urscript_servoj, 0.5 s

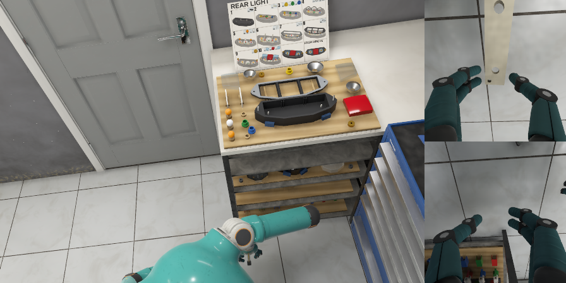R joints 2 68 -24 137 21 -64 1, 202 -318 243, 1 1 -100, 51 86 1, 45, tips 0 -32 145, 12 31 146, -12 31 146. L joints 82 12 -91 73 -142 68 150, 318 -73 105, -2 1 -100, 59 81 -1, 48, tips 0 33 146, 12 -32 147, -12 -32 147. Torso joints 68. Base. Camera -404 37 2099, 55 -26 -79, -56 -82 -12
servoj([0.0392, 1.1924, -0.4193, 2.3829, 0.3603, -1.1211, 0.0185]) # right
rq_move(163) # right
set_thumb([0.000, -0.032, 0.145]) # right
set_index([0.012, 0.031, 0.146]) # right
set_middle([-0.012, 0.031, 0.146]) # right
servoj([1.4366, 0.2060, -1.5857, 1.2693, -2.4854, 1.1919, 2.6108]) # left
rq_move(157) # left
set_thumb([0.000, 0.033, 0.146]) # left
set_index([0.012, -0.032, 0.147]) # left
set_middle([-0.012, -0.032, 0.147]) # left
set_torso([0.068])
set_base([0.000, 0.000, 0.0000])

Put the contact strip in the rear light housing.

rq_move(162) # right
set_thumb([0.000, -0.033, 0.145]) # right
servoj([1.4327, 0.2027, -1.5872, 1.2571, -2.4890, 1.1837, 2.6071]) # left
rq_move(177) # left
set_thumb([0.000, 0.026, 0.145]) # left
set_index([0.012, -0.026, 0.146]) # left
set_middle([-0.012, -0.026, 0.146]) # left
